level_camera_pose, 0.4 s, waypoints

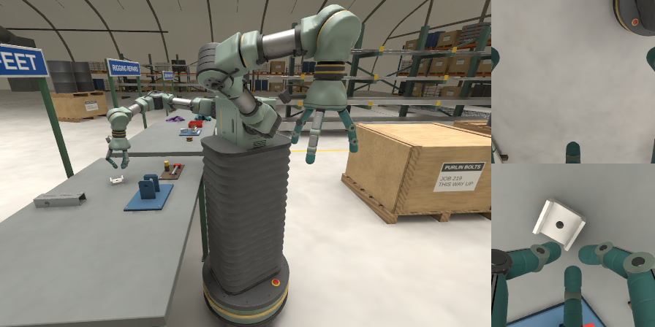R -621 429 1048, -10 99 -7, 85 12 51, 18, tips 0 -22 144, 13 7 144, -13 7 144. L 174 157 508, 0 100 0, -52 0 85, 142, tips 0 82 147, 71 -41 147, -71 -41 147. Base. Camera 516, 0 37 93, 100 -1 0
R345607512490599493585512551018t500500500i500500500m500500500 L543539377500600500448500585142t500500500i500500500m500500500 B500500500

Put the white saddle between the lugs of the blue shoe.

R344607512490599494584512552030t500499502i507505503m493505503 L544539377500600500448500585142
